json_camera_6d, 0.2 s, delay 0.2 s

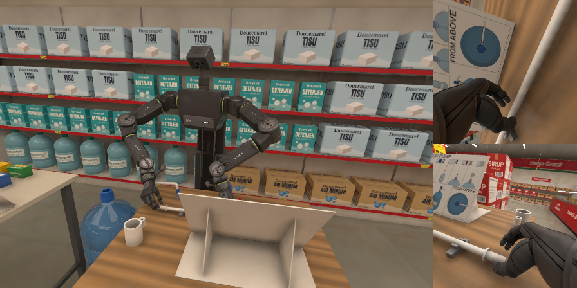R -255 269 891, 50 86 5, -14 14 -98, 31, tips 13 17 104, 20 61 105, 5 61 105, -8 34 55, -18 33 50. L 70 300 847, 53 77 35, 16 -50 85, 27, tips 12 -19 104, 20 -59 105, 5 -59 105, -8 -34 56, -18 -33 50. Base. Camera 574, 5 -95 -30
{"right": {"position": [-0.255, 0.269, 0.891], "rotation": [0.852, -0.486, -0.192, -0.141, 0.140, -0.980], "gripper": 0.031, "thumb": [0.013, 0.017, 0.104], "index": [0.020, 0.061, 0.105], "middle": [0.005, 0.061, 0.105], "ring": [-0.008, 0.034, 0.055], "little": [-0.018, 0.033, 0.050]}, "left": {"position": [0.070, 0.300, 0.847], "rotation": [-0.835, 0.389, 0.389, 0.163, -0.500, 0.851], "gripper": 0.027, "thumb": [0.012, -0.019, 0.104], "index": [0.020, -0.059, 0.105], "middle": [0.005, -0.059, 0.105], "ring": [-0.008, -0.034, 0.056], "little": [-0.018, -0.033, 0.050]}, "base": [0.000, 0.000, 0.000]}

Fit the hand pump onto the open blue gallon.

{"right": {"position": [-0.255, 0.279, 0.896], "rotation": [0.852, -0.486, -0.193, -0.142, 0.140, -0.980], "gripper": 0.018, "thumb": [0.013, 0.023, 0.104], "index": [0.020, 0.053, 0.105], "middle": [0.005, 0.053, 0.105], "ring": [-0.008, 0.034, 0.054], "little": [-0.017, 0.033, 0.050]}, "left": {"position": [0.071, 0.310, 0.855], "rotation": [-0.836, 0.388, 0.389, 0.164, -0.500, 0.850], "gripper": 0.013, "thumb": [0.013, -0.025, 0.104], "index": [0.020, -0.050, 0.106], "middle": [0.005, -0.050, 0.105], "ring": [-0.008, -0.034, 0.056], "little": [-0.018, -0.033, 0.050]}, "base": [0.000, 0.000, 0.000]}
